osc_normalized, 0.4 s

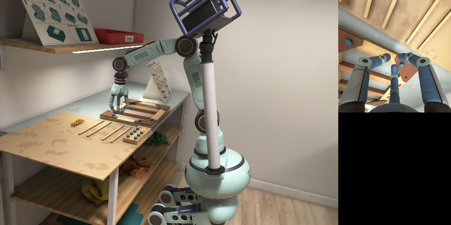R 450 31 71, 0 0 -100, 100 -2 0, 23, tips 0 -19 146, 17 9 146, -17 10 146. Base. Camera -142 1296 534, 23 -92 -31, -95 -27 12

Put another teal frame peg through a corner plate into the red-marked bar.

[-0.446, 0.293, 0.017, 0.000, 0.000, 0.000, 0.68, 0.000, 0.000, 0.000, 0.000, 0.000, 0.000, 0.000, 0.000, 0.000, 0.000, 0.000, 0.000]
